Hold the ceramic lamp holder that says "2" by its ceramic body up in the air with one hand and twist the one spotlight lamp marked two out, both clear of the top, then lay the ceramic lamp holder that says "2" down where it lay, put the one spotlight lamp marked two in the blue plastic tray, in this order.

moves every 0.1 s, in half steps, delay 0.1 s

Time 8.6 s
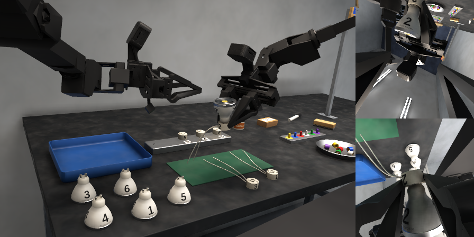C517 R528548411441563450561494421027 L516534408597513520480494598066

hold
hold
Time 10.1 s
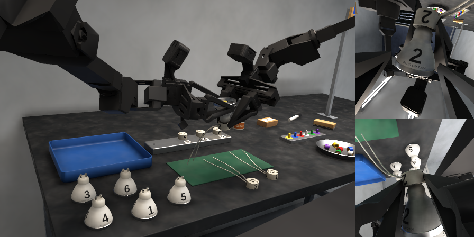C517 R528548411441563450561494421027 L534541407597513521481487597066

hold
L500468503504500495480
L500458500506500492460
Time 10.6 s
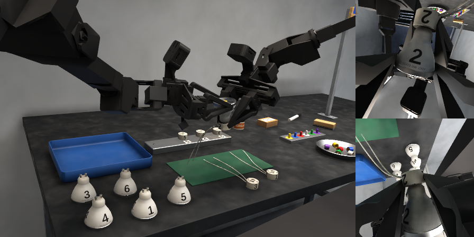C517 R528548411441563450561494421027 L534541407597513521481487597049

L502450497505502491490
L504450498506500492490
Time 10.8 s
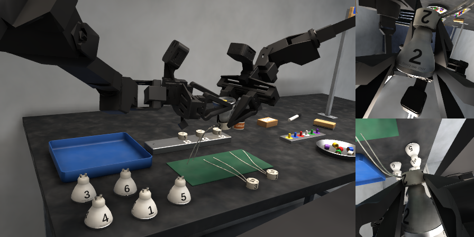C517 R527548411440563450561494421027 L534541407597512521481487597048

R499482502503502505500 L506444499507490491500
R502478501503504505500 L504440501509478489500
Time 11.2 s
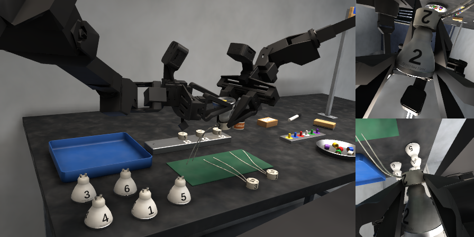C517 R528548411440563450560495420027 L534541407596511526475487596048

R497470500502512507500 L498442503501446486500
R497474500502514507500 L495448503501444486500
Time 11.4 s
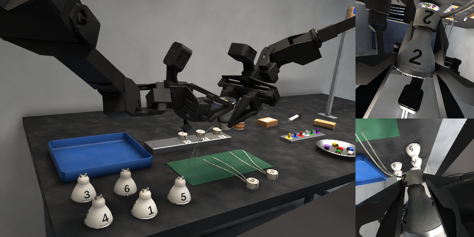C517 R528548411439563452558495419027 L535540407591508541460488591048

R497474500501514506500 L492452504500442484500
R497472500501512506500 L491454505498442486500
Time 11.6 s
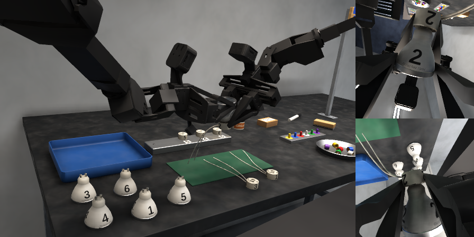C517 R528548411437563455556496417027 L535539407584507555446490584048

R498472503501512506500 L489458504498442486500
R498470503502512507500 L486460504498442486500
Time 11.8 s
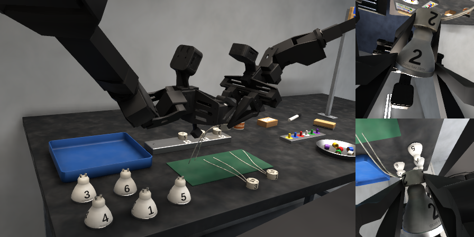C517 R528548411437564456554496416027 L535539407574505567434492575048

R498470503502514507500 L486464504498442486500
R498470506499514507500 L485466503498444486500
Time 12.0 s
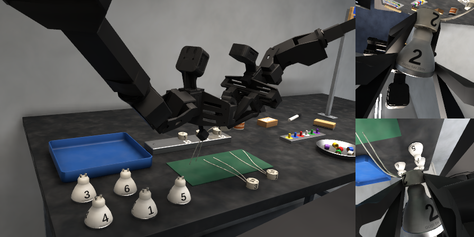C517 R528548410436564457553496415027 L535538407566504575426494567048

R498468506499514507500 L485462503497448488500
R498468509499512507500 L485456503497456488500
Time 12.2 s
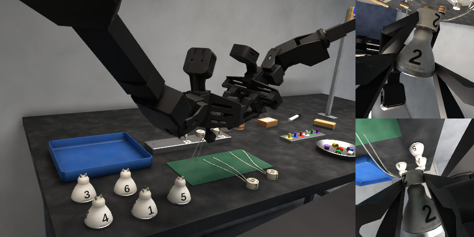C517 R528549410435564459551496414027 L535538407555503584417496555048

L484448500499470492500
L484442498501482493500
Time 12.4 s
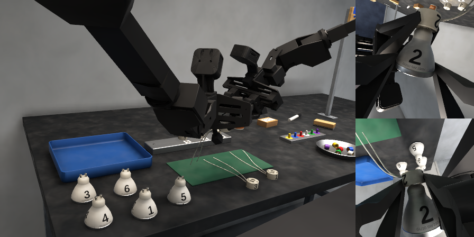C517 R528549409434564460549496413027 L535537407545504589411498545048

L487436497
L487434497
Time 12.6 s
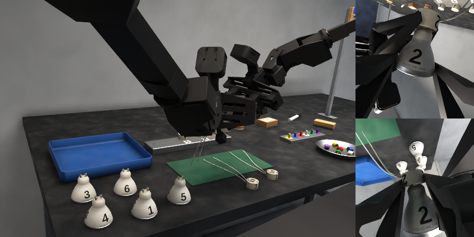C517 R527548409434563460549496413027 L534537407541506591409500541048

L488438499
hold
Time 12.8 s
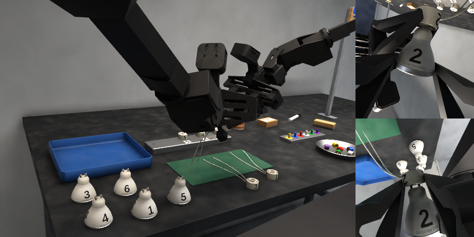C517 R527548410433563460548496412027 L534535407541506591409500541048

hold
hold
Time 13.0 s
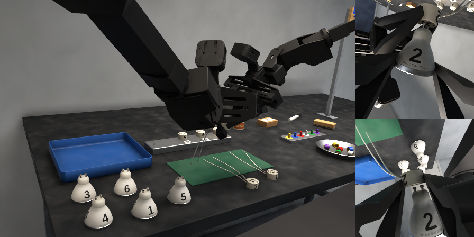C517 R528548411433563461547496412027 L533535407540506591408500540048

hold
hold
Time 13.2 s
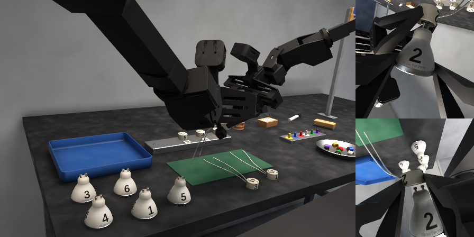C517 R528548411433563461547496412027 L533535407540506591408500540048

R499472502 L494450485
R496472502502504507500 L488450473507500495500
R495476503501508511500 L471452459501500498500
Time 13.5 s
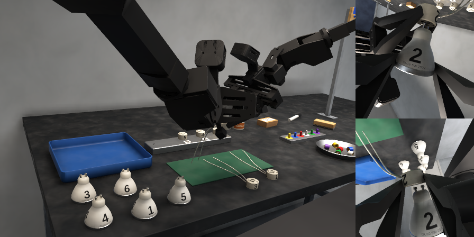C517 R528548411433563461547496412027 L532535406540507591408500540048

R493480502499514514500 L454456458496498502500
R492486507498524519500 L428466479485496506500
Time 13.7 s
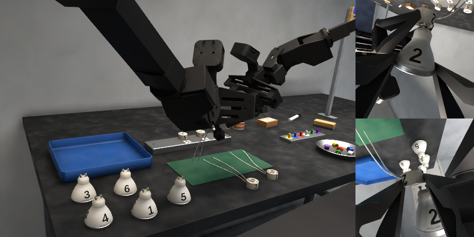C517 R527548411431562463545497411027 L531535403540508591408500540048

R491494511494532521500 L404478506474494510500
R492510514492538519500 L388496529467490512500
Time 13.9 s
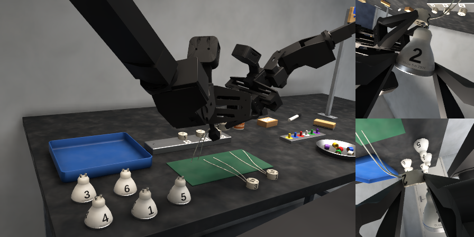C517 R527549412427560466540497408027 L526535401539515591408500540048

R494530513490540515500 L385512539463488514500
R499548502491536511500 L395522539463490514500
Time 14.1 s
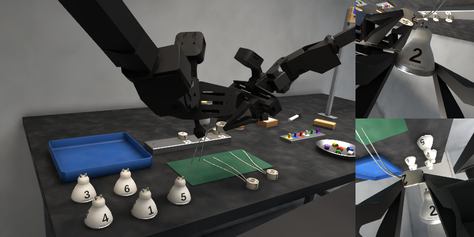C517 R526551413420554475529498404027 L514540404534531589407500536048

R503566490492528507500 L408520539464492513500
R506584477492518504500 L415516540467494510500
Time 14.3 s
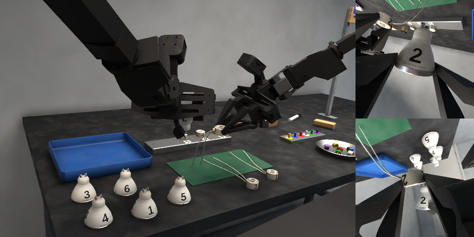C517 R526555413417552479523498403027 L508543406531540586406500534048

R508592468 L414518541467492510500
R510594467 L414520544467492510500
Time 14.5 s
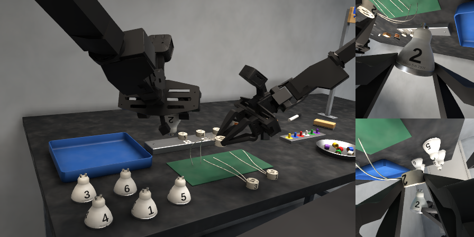C517 R527562411416552482520498402027 L501546409528549582405501532048

R510588467496506502500 L399522547464490510500
R508572473 L388522552463488511500
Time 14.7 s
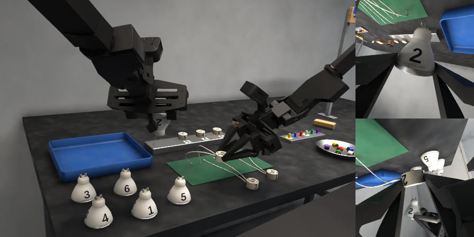C517 R528570408416552482519497402027 L495549412525559577405501530048

R506556479 L383524555459488511500
R504542485 L374528559457488512500
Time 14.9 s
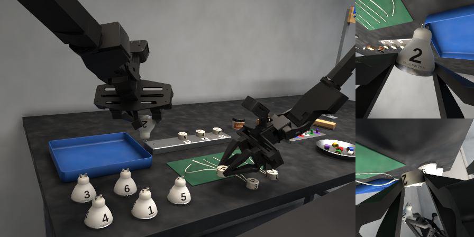C517 R529578406416552483518497402027 L483554416519571568403501526048

R502532491 L368530561456488511500
R501522493 L366530560459488511500
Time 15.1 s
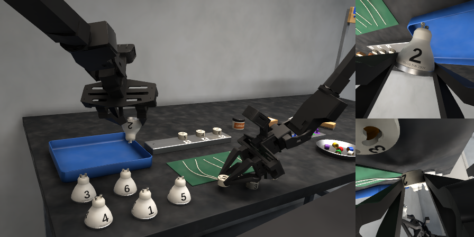C517 R529581405416552484517496402027 L473558421514580559403501522048

R499512494 L373524555463486509500
R499504494 L394516544472488506500
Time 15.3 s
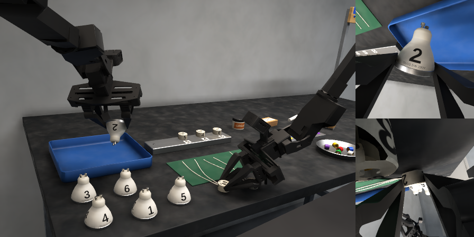C517 R529583405416551484517496401027 L465561424511585551402501520048

L421506532481490505500
L455494521
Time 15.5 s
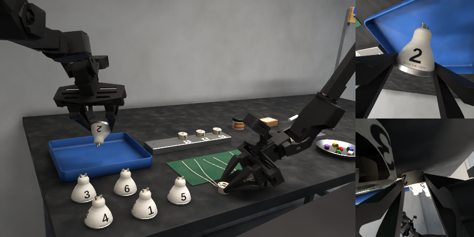C517 R529583405415551484516496401027 L456564427508590543401501516048

hold
hold
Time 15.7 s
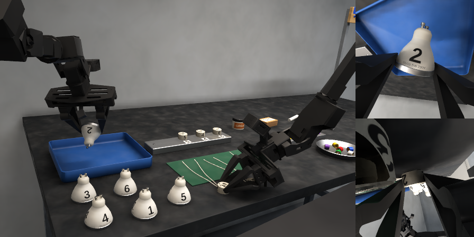C517 R529583405415551484516496401027 L452566428506592540401501514048

L501476508
R501500496500500500526
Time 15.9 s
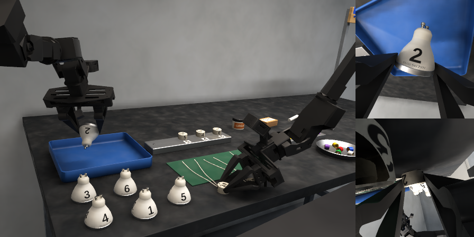C517 R529583405415551484516496401027 L452566428506592539401500515048

hold
hold
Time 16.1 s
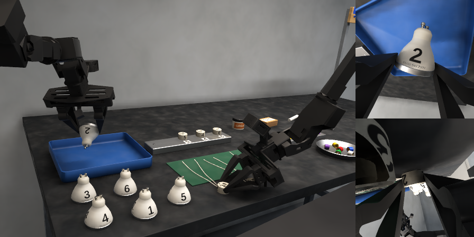C517 R529583405415551484516496401048 L452566428506592539401500515048

R500498497
hold
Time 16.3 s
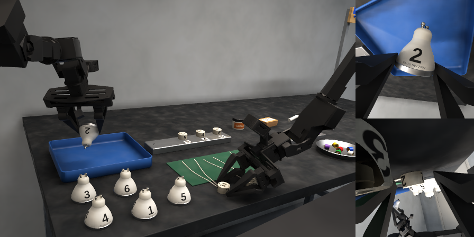C517 R529583405416551484516496401053 L452566428506592539401500515048

hold
R501494498 L501478508
R508478503502500504500 L501482508503502502500
R517456508 L502490507500502503500
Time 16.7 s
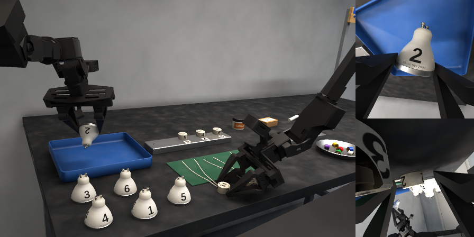C517 R530584404416552484516496401053 L452566428506592539401500515048

R531434512 L502508507494506511500
R545418518501500506508 L503526505489508514500
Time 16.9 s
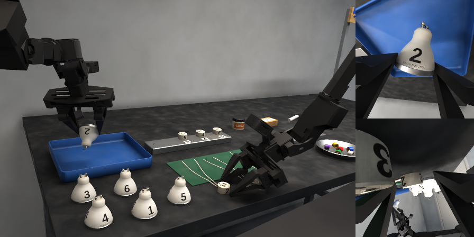C517 R532581405416552484516496401053 L452567428505593537401499515048

R554402515 L503536502486510517500
R557392515502500504506 L504538501486508517500
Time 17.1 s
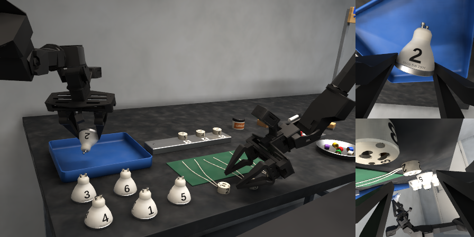C517 R536575406416551484516495401061 L452572428501595532402495518048

R551394513 L503534500492506514500
R543408511 L502530501497504508500
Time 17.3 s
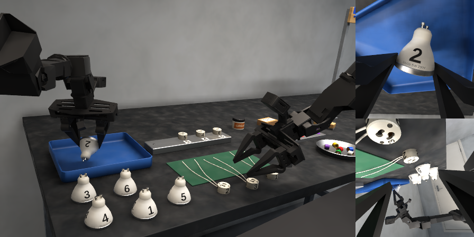C517 R540567407416551484516495401066 L452577427498596528402492520048

R528436507 L502518504
L499510507
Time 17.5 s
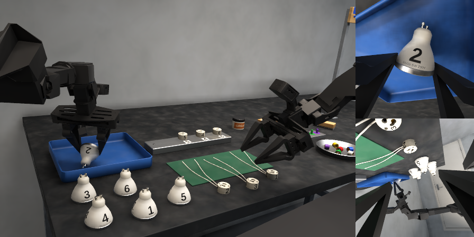C517 R543562408415551484516495401066 L453580427497596527403491521048

R506478502
hold
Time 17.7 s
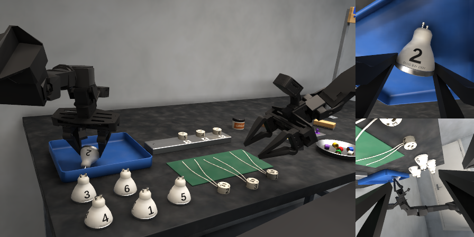C517 R544561408416551484516496401066 L453580428497596528403491521048

L499496504502500501500
hold
